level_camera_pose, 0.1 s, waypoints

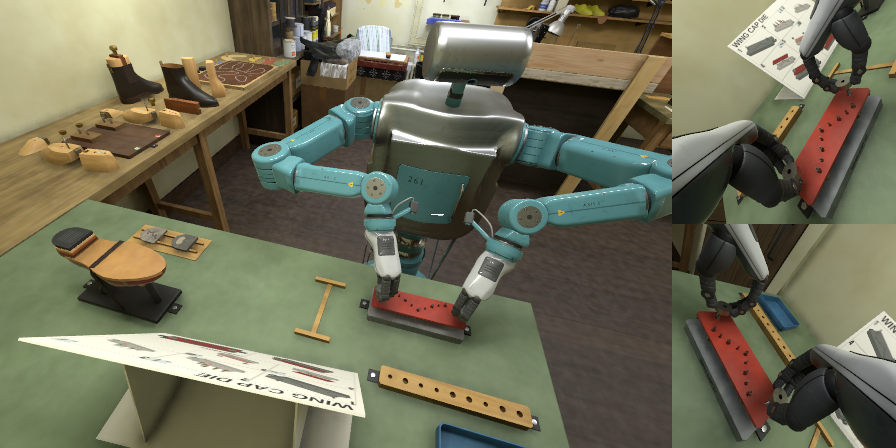R 134 545 409, 0 100 0, 9 0 -100, 18, tips 16 31 124, 24 63 125, 6 65 125. L 303 545 363, 0 100 0, 58 0 82, 18, tips 16 -31 124, 23 -65 126, 6 -62 125. Base. Camera 1478, 4 66 75, 100 -6 0
R534636352500600500509500400018t500500500i500500500m500500500 L576636341500600500558500582018t500500500i500500500m500500500 B500500500

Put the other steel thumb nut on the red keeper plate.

R534636352500600500509500400003t500509497i499497499m501495498 L576637341500600500558500582003t501493498i500504499m500502499
